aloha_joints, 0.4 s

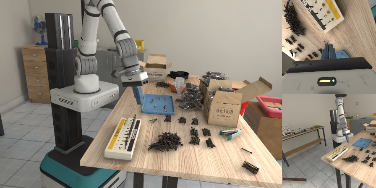R joints 24 19 112 18 37 -119, 550 -175 95, 27 8 -96, -95 16 -26, 2. Torso joints 339. Base. Camera 969 -876 412, -48 81 -33, 85 52 4
[0.422, 0.335, 1.956, 0.306, 0.651, -2.072, 0.02, 0.339, 0.000, 0.000, 0.000]

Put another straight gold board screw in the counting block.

[0.662, 0.482, 1.740, 0.545, 0.910, -2.202, 0.00, 0.339, 0.000, 0.000, 0.000]
